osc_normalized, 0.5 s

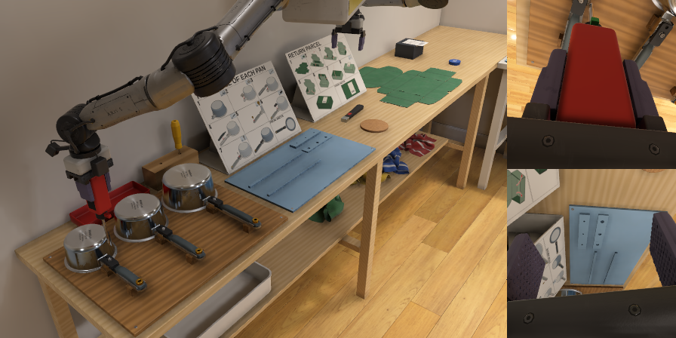R 29 -464 287, 1 14 -99, -100 6 0, 94. L 389 653 242, 0 0 -100, -20 -98 0, 42. Base. Camera -350 1415 865, 34 -79 -51, -93 -37 -4

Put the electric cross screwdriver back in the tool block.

[0.000, 0.000, 0.000, 0.000, 0.000, 0.000, -1.00, 0.167, -0.678, 0.076, 0.002, -0.011, -0.059, 0.32, 0.000, 0.000, 0.000]
